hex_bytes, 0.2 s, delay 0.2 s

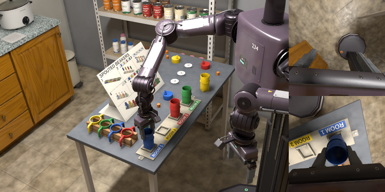R -70 1088 1220, 0 100 0, -75 0 -66, 51. L 251 884 799, 0 100 0, -30 0 95, 110. Base. Camera 1183, -5 58 82, 100 8 0

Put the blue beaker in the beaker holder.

80080080080080080066D800800800800800800000800800800
